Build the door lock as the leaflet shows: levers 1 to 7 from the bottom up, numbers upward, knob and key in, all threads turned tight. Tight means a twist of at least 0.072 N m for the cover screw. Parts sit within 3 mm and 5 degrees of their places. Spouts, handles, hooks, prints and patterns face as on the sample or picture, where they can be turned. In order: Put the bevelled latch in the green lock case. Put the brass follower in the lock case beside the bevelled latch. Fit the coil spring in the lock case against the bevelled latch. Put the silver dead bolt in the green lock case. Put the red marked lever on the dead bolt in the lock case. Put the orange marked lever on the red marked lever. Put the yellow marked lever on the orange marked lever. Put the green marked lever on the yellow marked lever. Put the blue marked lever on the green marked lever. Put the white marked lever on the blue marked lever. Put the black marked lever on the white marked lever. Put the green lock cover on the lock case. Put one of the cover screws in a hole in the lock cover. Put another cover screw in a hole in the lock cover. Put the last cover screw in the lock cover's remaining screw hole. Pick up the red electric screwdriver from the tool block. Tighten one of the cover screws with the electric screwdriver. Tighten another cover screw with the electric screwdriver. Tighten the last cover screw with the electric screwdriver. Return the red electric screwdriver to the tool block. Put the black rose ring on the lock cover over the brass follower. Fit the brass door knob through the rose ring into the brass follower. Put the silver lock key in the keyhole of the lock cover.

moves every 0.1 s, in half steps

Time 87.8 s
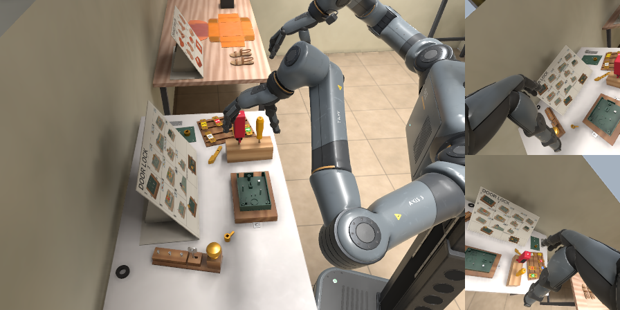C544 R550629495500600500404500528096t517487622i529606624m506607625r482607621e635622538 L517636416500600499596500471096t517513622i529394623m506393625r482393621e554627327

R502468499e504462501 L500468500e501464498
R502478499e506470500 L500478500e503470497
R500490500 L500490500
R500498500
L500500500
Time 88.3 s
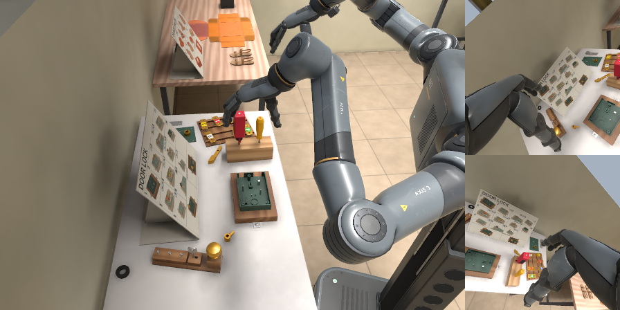C544 R550625495500600500404500528096t517487622i529606623m506607625r482607621e635616538 L517632416500600499596500471096t517513622i529394623m506393625r482393621e554621327

hold
hold
hold
hold
Rr501490501
Rr504458495
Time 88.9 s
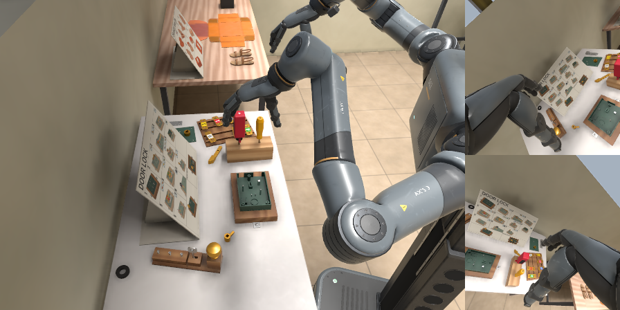C544 R550625495500600500404500528096t517487622i529606623m506607625r482605621e635616538 L517632416500600499596500471096t517513622i529394623m506393625r482393621e554621327

Rr505437468
Rr504448448
Rr501476454
Rr500496476
Rr500500492
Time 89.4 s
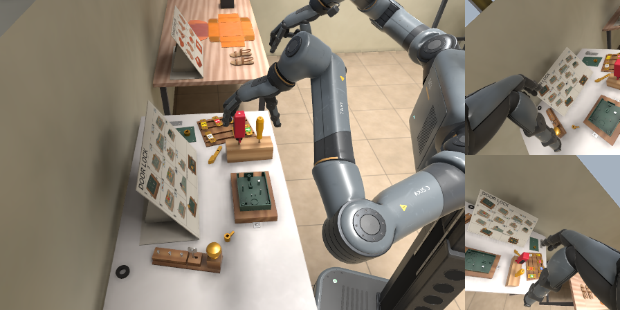C544 R550625495500600500404500528096t517487622i529606623m506607625r487540572e635616538 L517632416500600499596500471096t517513622i529394623m506393625r482393621e554621327

hold
B503500500
B512500498
B524500497
B535500495
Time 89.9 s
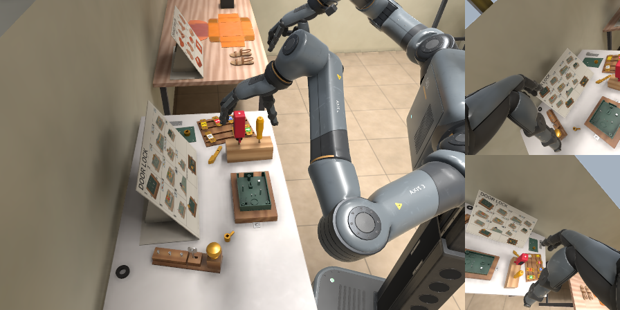C544 R547624496499600501404499529096t517487622i529606624m506607625r487540567e631616540 L514631418499600500596500471096t517513622i529394623m506393625r482393621e549621329

B544500493
B551500492
B556499492
B558499491
B558499492
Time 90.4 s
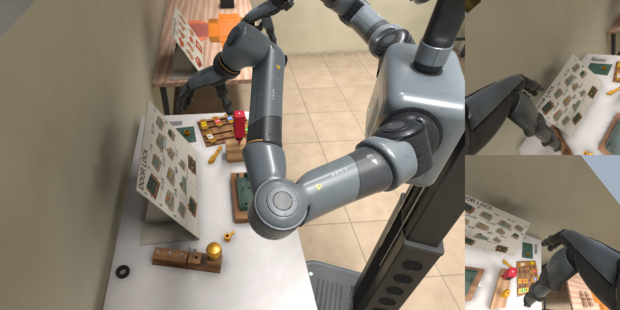C544 R521625508500600500405500532096t517487622i529606623m506607625r487540567e608616549 L485632431500600499595500468096t517513622i529394623m506393625r482393621e519621340

B554500495
B551500495
B543500494
B533500494
B522500497
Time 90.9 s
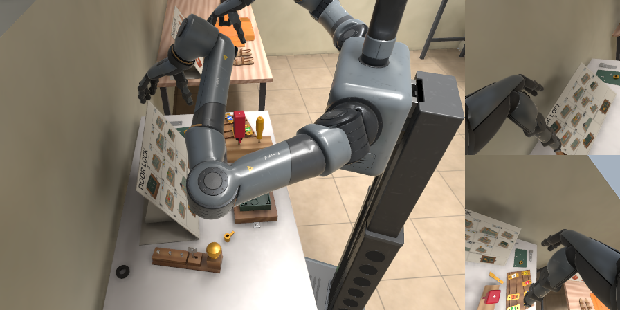C544 R497625519501600500406501534096t517487622i529606623m506607625r487540567e586616557 L460632442501600499594499466096t517513622i529394623m506393625r482393621e494621351

B511500499
B503500502
B499500507
B499500514
B500500522
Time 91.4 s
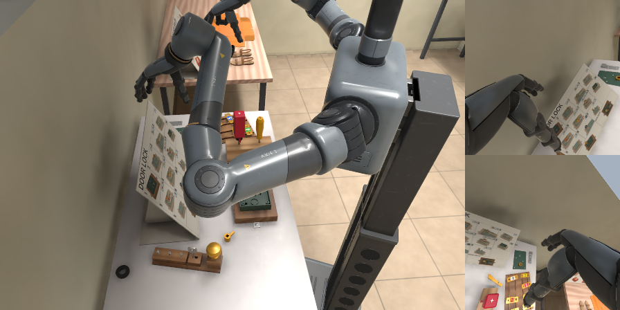C544 R496624518500600500405500532096t517487622i529606623m506607625r487540567e582616558 L459631441500600499595500468096t517513622i529394623m506393625r482393621e492621350

B501500529
R493502498 L493502498 B500500535
R497500497 B500500540
B500500545
L505498496 B500500550
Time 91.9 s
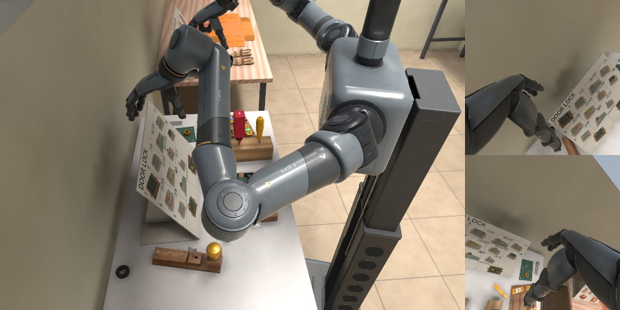C544 R483625503500600500402500519096t517487622i529606623m506607625r487540567e563616555 L457632422500600499598500481096t517513622i529394623m506393625r482393621e504621336

B500500556
B500500560
B500500564
R499500498 L499500498 B500500568
B500500573
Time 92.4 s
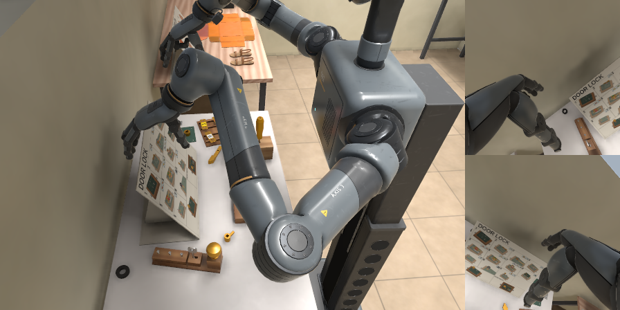C544 R468625475500600500400500495096t517487622i529606623m506607625r487540567e534616544 L463632390500600499600500504096t517513622i529394623m506393625r482393621e528621317

R503498497 L503498497 B500500576
B500500580
B500500581
B500500582
B500500583
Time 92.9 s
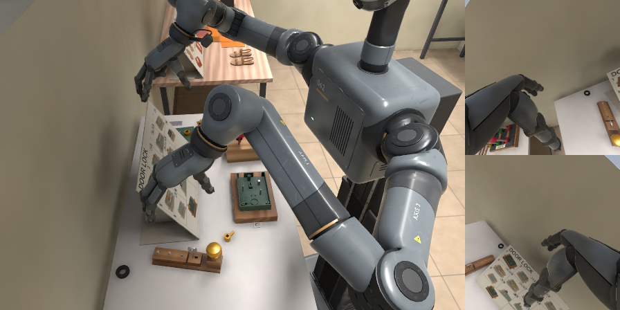C544 R460625434500600500406500466096t517487622i529606623m506607625r487540567e502616520 L480632351501600500594500534096t517513622i529394623m506393625r482393621e563621302

B500500585
B500500584
B500500585
B500500584
B500500582
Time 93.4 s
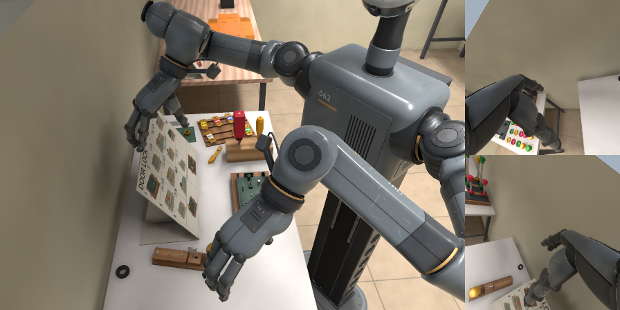C544 R463625395500600500420500440096t517487622i529606623m506607625r487540567e478616486 L507632321501600500580500559096t517513622i529394623m506393625r482393621e605621298

B500500580
B500500577
B500500575
B500500571
B500500567
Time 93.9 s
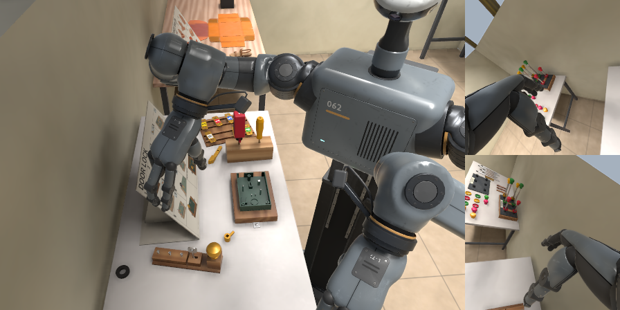C544 R480625355500600500443500418096t517487622i529606623m506607625r487540567e466616449 L545632299501600500557500582096t517513622i529394623m506393625r482393621e641621306

B500500562
B500500557
L499500502 B500500552
B500500547
R499500502 B500500541
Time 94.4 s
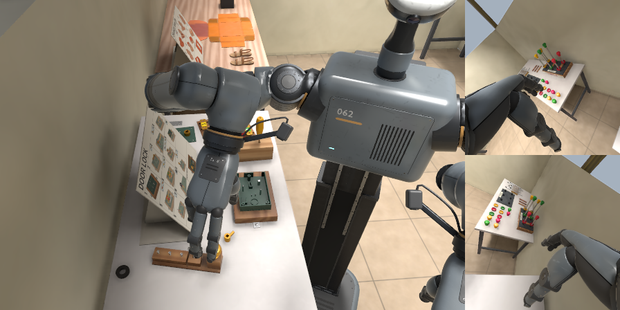C544 R499625332500600500462500408096t517487622i529606623m506607625r487540567e464616421 L573632291501600500539500592096t517513622i529394623m506393625r482393621e666621319

B501500535
B501500529
R498500501 B500500523
L498500501 B499500516
R497498503 L496498501 B500500509
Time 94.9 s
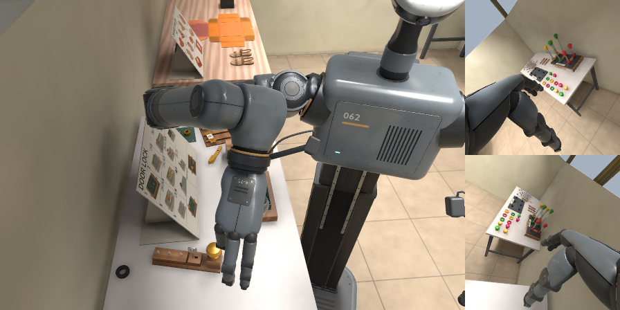C544 R509625322500600500471500404096t517487622i529606623m506607625r487540567e465616408 L588632289500600500529500596096t517513622i529394623m506393625r482393621e677621326

L497498503 B499500503
B495500498
B487500495
B478500492
B468500490
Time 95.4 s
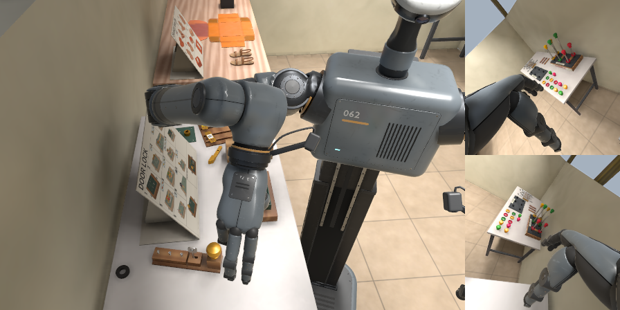C544 R509625326500600501471501404096t517487622i529606623m506607625r487540567e467616413 L588632293501600501529499596096t517513622i529394623m506393625r482393621e677621331

B460500488
B453500486
R502498508 B447501483
B442501482
B438501482
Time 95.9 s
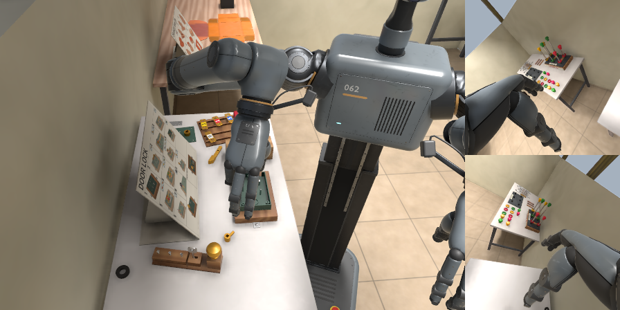C544 R512625358500600500466500406096t517487622i529606623m506607625r487540567e474616446 L588632320501600500535500594096t517513622i529394623m506393625r482393621e680621352

B435501483
B432501480
B431501480
L501498502 B432501480
B434501481
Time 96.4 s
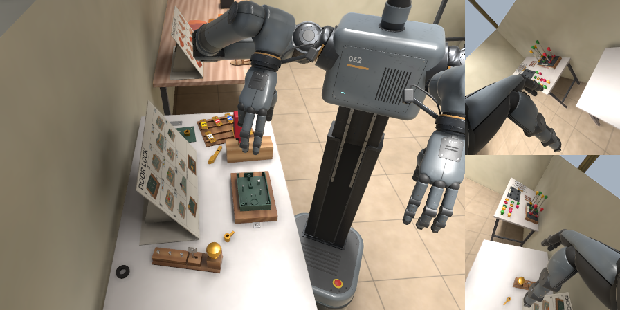C544 R519625400500600500459500409096t517487622i529606623m506607625r487540567e488616490 L593631357501600500541500591096t517513622i529394623m506393625r482393621e686621381

B437501481
B440501483
B445501484
L501502498 B452501486
B459501488
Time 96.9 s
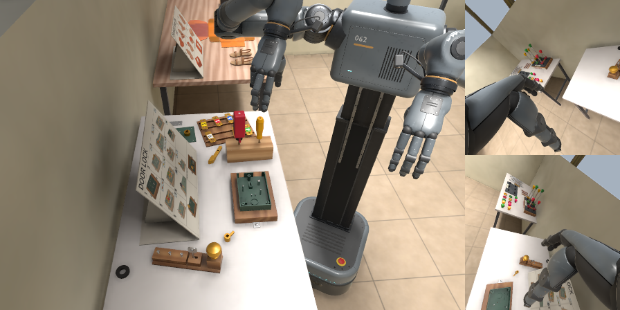C544 R527624436500600500453500412096t517487622i529606623m506607625r487540567e502616527 L598631388501600500547500588096t517513622i529394623m506393625r482393621e692621406

B465500491
B474500494
B483500496
B492500497
hold
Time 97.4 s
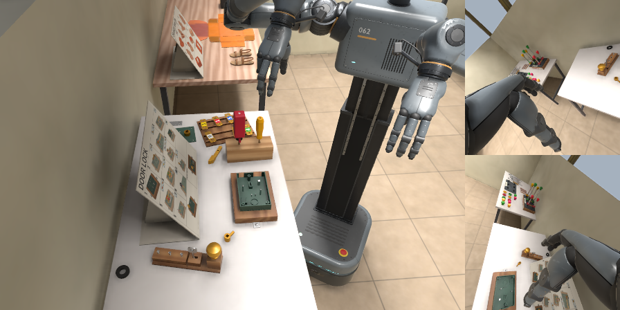C544 R532624450499600500451500413096t517487622i529606623m506607625r487540567e508616542 L601631400500600500549500587096t517513622i529394623m506393625r482393621e696621416

hold
hold
hold
hold
hold
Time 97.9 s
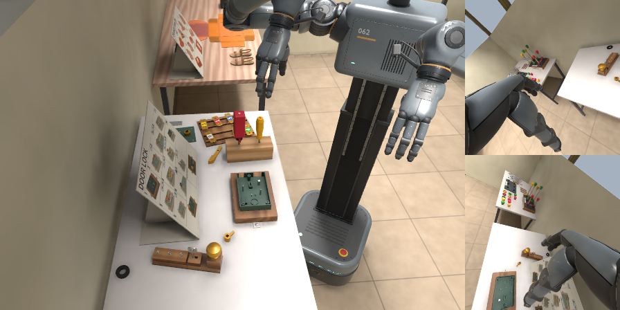C544 R531625449500600500451500413096t517487622i529606623m506607625r487540567e508616542 L600632399501600500549500587096t517513622i529394623m506393625r482393621e696621415

hold
hold
R487502485504514507500t500501500i500499500m500499500 L486522515500506500500
R473504471510530514500t500506502i499494501m500493500 L473544535500514500500
R462516455516544518500t500512502i499489501m500488500e506472421 L465558546500518500500
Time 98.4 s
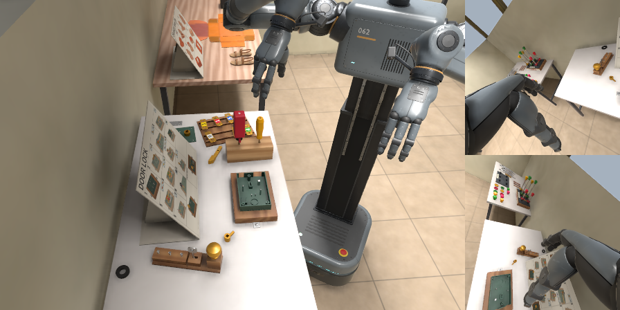C544 R528625446495600504442500419096t517488622i529603624m506605625r487540567e508614536 L597636403501600500554500584096t517513622i529394623m506393625r482393621e695624415

R453532445521554521500t500514502i499486501m500488500e513458411 L465560546501518502500
R440548445524558524500t500511500i499488500m500488500e518456418 L471550538501514502500
R431564458521552523500t500509499i499489500m500488500e520462432 L480532525500510500500
R433582492510530520500t500508499i499489500m500488500e505484488 L489516514
R439594526498504515500t500512500i499488500m500488500 L496504507
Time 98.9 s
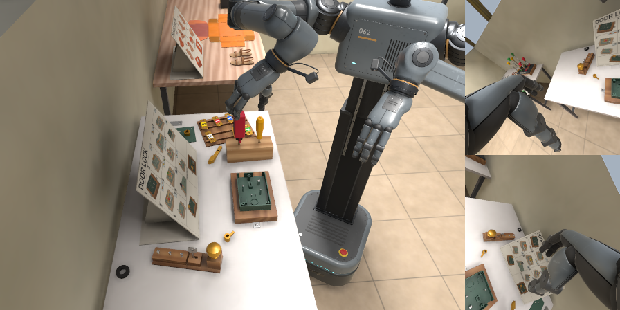C544 R512640436483595527412498452061t517507624i527584625m506585625r487540567e511605519 L591648411500600500563500578096t517513622i529394623m506393625r482393621e692629415

R447600553488482508500t500512500i499488500m500488500
R456600569482468503500t500511500i499489500m500488500
R464594575478462502500t500509500i499495500m500495500
R468594574477460500500t500507500i500496500m500495500
R471594573478458496500t500506499i500495499m500496499r500500499
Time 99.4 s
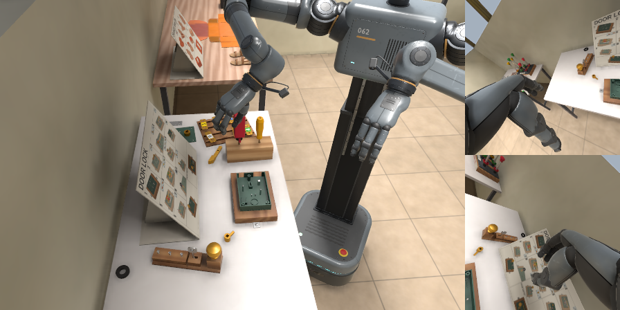C544 R499667453474596505429485431033t517522624i526571625m506572625r487540567e510606553 L591647412500600500563500578096t517513622i529394623m506393625r482393621e692629415

R469594574477456494500t499500500i500498500m500498500
R466594575476456495500t500502500i500498500m500499500
R467590572477458494500t501511498i500495499m500495499r500500498
R476564553486470494500t500501500i500501500m500500501r500500501
R486538529492482494500m500501500r500500501
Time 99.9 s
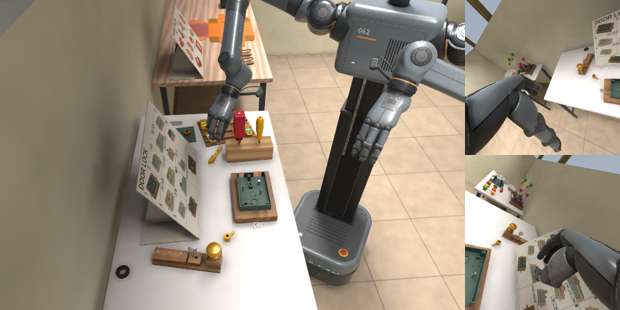C544 R492690470482596479458473413019t517530622i525565624m506566624r487540565e518596571 L591647412500600500563500578096t517513622i529394623m506393625r482393621e692629415

R490524515495490497500
R492522515498490499500
R492520517497490497500
R493514512497494497500
R496508507498496499500
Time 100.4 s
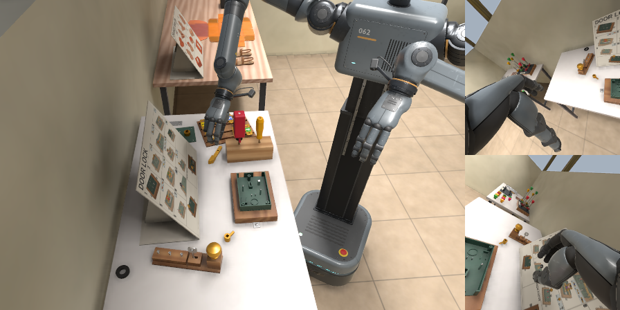C544 R490696474487596474465471411027t517525623i526569625m506569624r487540567e519597571 L591647412500600500563500578096t517513622i529394623m506393625r482393621e692629415

R499504502
hold
hold
hold
hold
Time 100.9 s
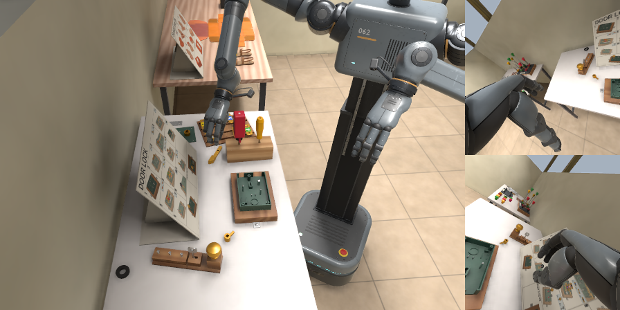C544 R490697475488596473466471411027t517525623i526569625m506569624r487540567e518597571 L591647412500600500563500578096t517513622i529394623m506393625r482393621e692629415

hold
R502500499
R509500495498502494500
R525502486495506483500
R543502477491510469500
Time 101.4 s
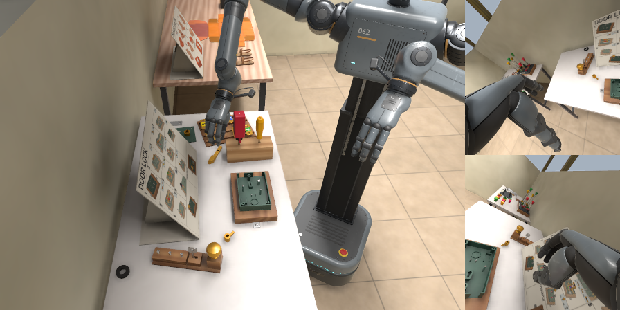C544 R493697473493596472462471412027t517525623i526569625m506569624r487540567e518598571 L591647412500600500563500578096t517513622i529394623m506393625r482393621e692629415

R561500467485514456500
R579496458482518445500
R590488451480522433500
R596476443479526423500
R597462438479528414500
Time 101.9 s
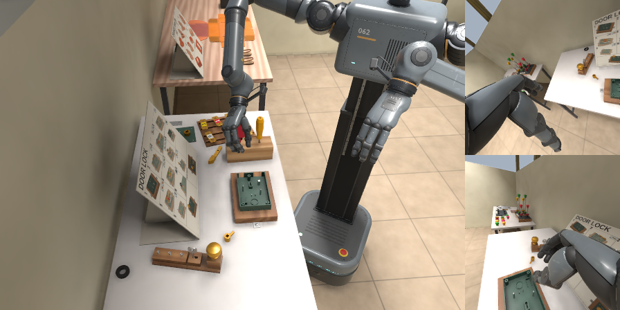C544 R516694460536581454434488426027t517525623i526569625m506569624r487540567e515603568 L591647412500600500563500578096t517513622i529394623m506393625r482393621e692629415

R596448436476532405500
R584432438476534399500
R565422444478534396500e493538498
R544414443478536396500e494542493
R521416450480536397500e497546497
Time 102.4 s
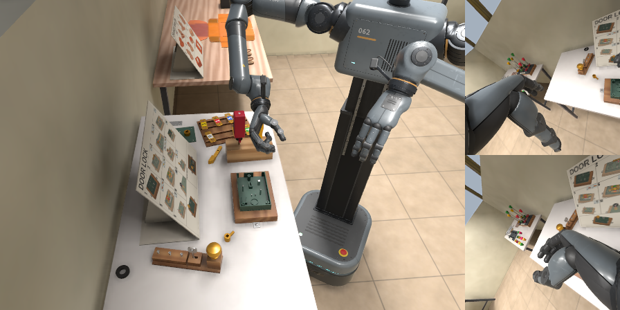C544 R538672442564514425428546447027t517525623i526569625m506569624r487540567e513614567 L591647412500600500563500578096t517513622i529394623m506393625r482393621e692629415

R502420458482536397500
R486428467483534401500
R472436475483532407500e502536501
R464450483486530417500e504534507
R460464491487526427500e506536507
